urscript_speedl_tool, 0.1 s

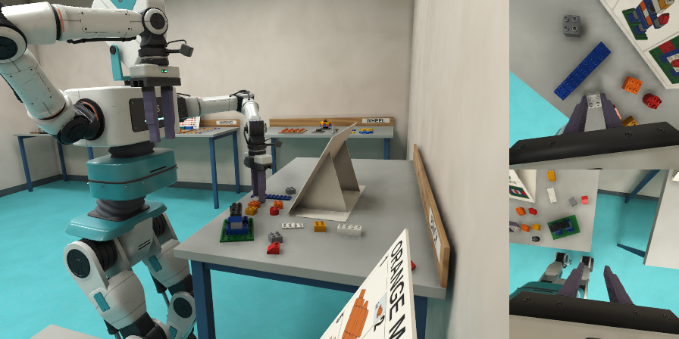R -231 98 850, 0 100 0, -39 0 -92, 48. L -1 391 1238, 0 100 0, 51 0 -86, 31. Base. Camera 411, -1 22 97, 100 5 0

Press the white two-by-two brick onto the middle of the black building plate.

speedl(in_tool([0.000, 0.000, 0.000, 0.00, 0.00, 0.00]), a=5) # right
rq_move(160) # right
speedl(in_tool([0.000, 0.000, 0.000, 0.00, 0.00, 0.00]), a=5) # left
rq_move(254) # left
set_base([0.000, 0.000, 0.00])
